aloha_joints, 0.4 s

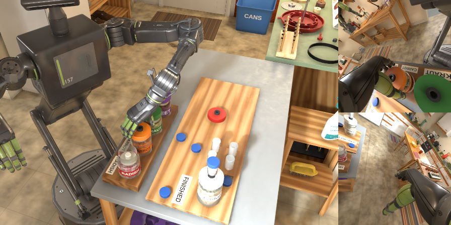R joints 52 83 -11 128 87 -97 39, 359 -352 281, 0 0 -100, 100 0 0, 96, tips 15 -12 123, 21 106 124, 4 106 125, -13 107 122, -28 104 102. L joints 100 39 -101 105 125 -59 -52, 397 56 133, 0 0 -100, 29 96 0, 91, tips 16 5 124, 21 -100 126, 4 -101 126, -13 -99 122, -27 -97 106. Torso joints 377. Base. Camera 1112 -414 991, -56 48 -68, 65 76 0
[1.749, 0.689, -1.757, 1.825, 2.180, -1.021, -0.916, 0.94, 0.016, 0.005, 0.124, 0.021, -0.100, 0.126, 0.004, -0.101, 0.126, -0.013, -0.099, 0.122, -0.027, -0.097, 0.106, 0.911, 1.453, -0.199, 2.229, 1.524, -1.694, 0.683, 1.00, 0.015, -0.012, 0.123, 0.021, 0.106, 0.124, 0.004, 0.106, 0.125, -0.013, 0.107, 0.122, -0.028, 0.104, 0.102, 0.377, 0.000, 0.000, 0.000]

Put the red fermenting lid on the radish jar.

[1.751, 0.687, -1.754, 1.824, 2.182, -1.025, -0.914, 0.98, 0.015, 0.008, 0.125, 0.021, -0.101, 0.126, 0.004, -0.102, 0.125, -0.013, -0.102, 0.122, -0.028, -0.101, 0.104, 0.911, 1.454, -0.198, 2.229, 1.524, -1.694, 0.683, 1.00, 0.015, -0.012, 0.123, 0.021, 0.106, 0.124, 0.004, 0.106, 0.125, -0.013, 0.107, 0.122, -0.028, 0.104, 0.102, 0.377, 0.000, 0.000, 0.000]
